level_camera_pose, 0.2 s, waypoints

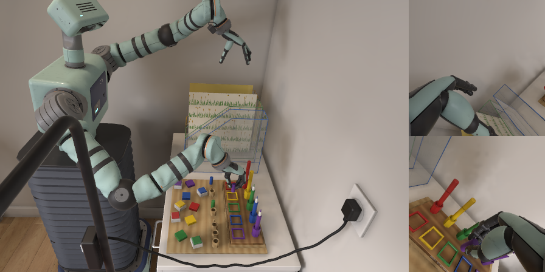R 137 662 717, 3 100 0, 100 -3 3, 7, tips 13 29 105, 20 49 106, 6 48 106. L 128 310 1006, 0 100 0, -100 0 -3, 81, tips 13 10 103, 18 -89 104, 3 -90 105. Camera 799, 3 54 84, 100 -5 0
R534666429503600500600497503007t500500500i500500500m500500500 L532578501500600500400500497081t500500500i500500500m500500500

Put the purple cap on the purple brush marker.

R540660420503600500600497503000t500508498i499496499m500497499 L532577501
